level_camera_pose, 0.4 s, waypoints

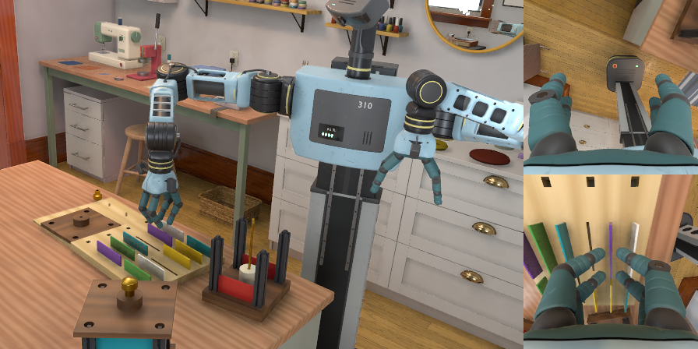R -206 634 1262, 1 100 0, 67 0 74, 13, tips 19 -15 131, 19 15 131, -19 15 131, -19 -15 131. L 346 435 1089, 0 100 0, -96 0 29, 112, tips 19 66 131, 19 -66 131, -19 -66 131, -19 66 131. Base. Camera 712, 3 36 93, 100 -8 0
R448659565501600500567500574013t500500500i500500500m500500500r500500500 L587609522500600500404500529112t500500500i500500500m500500500r500500500 B500500500

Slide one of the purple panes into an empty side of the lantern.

R449665565500600500567500574013
